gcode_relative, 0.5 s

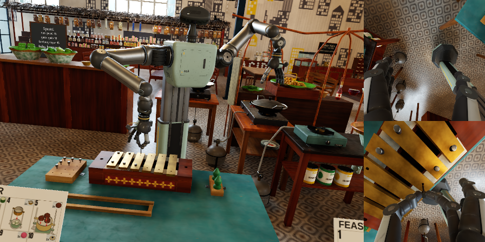R 338 -384 959, -7 -3 -100, -94 -34 7, 5, tips 0 -13 143, 23 78 145, 0 10 145, -23 86 142. L 313 463 1305, 0 0 -100, 0 -100 0, 126, tips 0 76 145, 23 -74 147, 0 -74 147, -23 -74 147. Base. Camera 1542 -759 1517, -85 43 -31, 42 90 9

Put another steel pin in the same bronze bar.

T1 G91 G1 X1.0 Y-2.0 Z-6.8 A0.0 B0.0 C0.0 S0.0
